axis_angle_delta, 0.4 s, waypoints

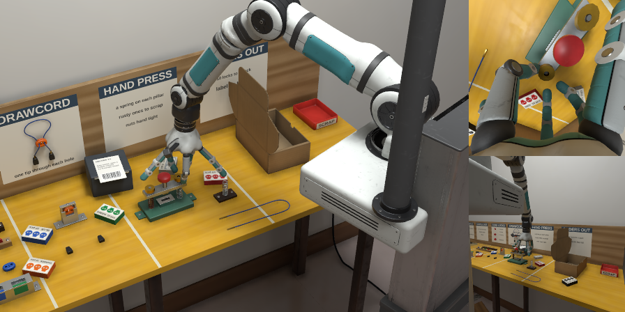R 661 125 93, 2 10 -99, 84 -54 -4, 39, tips 0 -32 148, 113 -36 129, 15 21 147, -14 21 146, -113 -36 129. Base. Camera -623 1204 1370, 57 -57 -59, -71 -71 0

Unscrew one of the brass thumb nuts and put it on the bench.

position: -2.3 2.0 0.1; rotation: -0.33 -0.91 -0.26 0.2; gripper: 3.5; thumb: 0.0 0.6 -0.2; index: 0.0 0.0 0.0; middle: 0.0 0.0 -0.1; ring: -0.1 0.1 0.0; little: 0.0 0.0 0.0
base: 0.0 0.0 0.0
